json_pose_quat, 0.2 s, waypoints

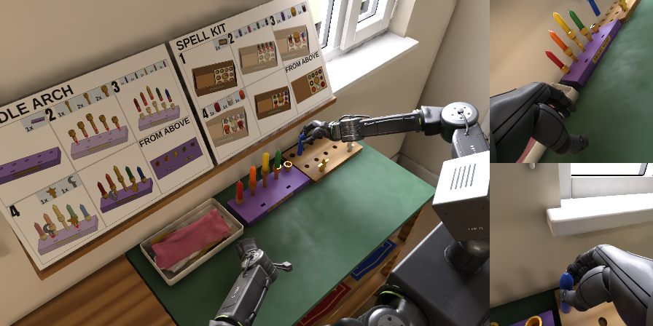R 666 -227 146, 41 51 -76, 79 -62 1, 14, tips 13 27 104, 20 54 105, 5 53 105, -8 36 47, -18 35 43. L 467 187 69, 15 -7 -99, -88 45 -17, 38, tips 13 -14 105, 18 -64 105, 3 -64 105, -10 -65 102, -23 -67 92. Base. Camera 19 597 1091, 53 -45 -72, -65 -76 0
{"right": {"position": [0.666, -0.227, 0.146], "rotation": [0.150, -0.843, -0.410, -0.315], "gripper": 0.014, "thumb": [0.013, 0.027, 0.104], "index": [0.020, 0.054, 0.105], "middle": [0.005, 0.053, 0.105], "ring": [-0.008, 0.036, 0.047], "little": [-0.018, 0.035, 0.043]}, "left": {"position": [0.467, 0.187, 0.069], "rotation": [0.045, -0.518, 0.851, -0.071], "gripper": 0.038, "thumb": [0.013, -0.014, 0.105], "index": [0.018, -0.064, 0.105], "middle": [0.003, -0.064, 0.105], "ring": [-0.010, -0.065, 0.102], "little": [-0.023, -0.067, 0.092]}, "base": [0.000, 0.000, 0.000]}

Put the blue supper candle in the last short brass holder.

{"right": {"position": [0.664, -0.173, 0.147], "rotation": [0.153, -0.841, -0.413, -0.316], "gripper": 0.001, "thumb": [0.014, 0.039, 0.100], "index": [0.019, 0.049, 0.103], "middle": [0.005, 0.047, 0.103]}, "left": {"rotation": [0.044, -0.524, 0.848, -0.073], "gripper": 0.037, "index": [0.018, -0.063, 0.105], "ring": [-0.010, -0.064, 0.102]}}
